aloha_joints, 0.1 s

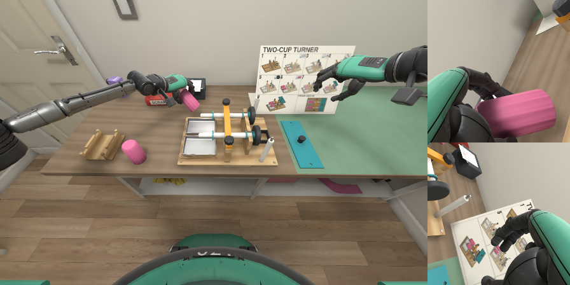R joints 80 91 -69 112 99 -40 -32, 522 -353 243, 41 -6 -91, 67 69 26, 41, tips 15 19 124, 24 75 126, 6 75 126, -10 40 66, -22 39 60. L joints 81 44 -86 82 69 -23 -2, 678 126 122, 42 -8 -90, -65 67 -36, 48, tips 15 -15 124, 24 -80 125, 7 -77 125, -11 -42 56, -22 -42 50. Torso joints 266. Base. Head 0 46. Camera 124 0 493, 62 0 -78, 0 -100 0
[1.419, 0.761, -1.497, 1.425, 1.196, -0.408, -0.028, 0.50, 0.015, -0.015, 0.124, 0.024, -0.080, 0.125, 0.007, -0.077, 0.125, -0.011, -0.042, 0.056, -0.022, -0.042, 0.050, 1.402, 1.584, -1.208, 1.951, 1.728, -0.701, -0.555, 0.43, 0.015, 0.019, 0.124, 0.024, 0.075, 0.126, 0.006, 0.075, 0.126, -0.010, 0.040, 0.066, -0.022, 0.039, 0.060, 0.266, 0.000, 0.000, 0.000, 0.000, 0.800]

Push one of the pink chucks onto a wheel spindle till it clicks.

[1.387, 0.822, -1.459, 1.487, 1.218, -0.417, 0.094, 0.35, 0.018, -0.052, 0.114, 0.022, -0.062, 0.122, 0.006, -0.059, 0.120, -0.011, -0.042, 0.056, -0.022, -0.042, 0.050, 1.403, 1.584, -1.208, 1.951, 1.727, -0.702, -0.554, 0.43, 0.015, 0.019, 0.124, 0.024, 0.074, 0.125, 0.006, 0.075, 0.126, -0.010, 0.040, 0.066, -0.021, 0.039, 0.060, 0.266, 0.000, 0.000, 0.000, 0.000, 0.799]
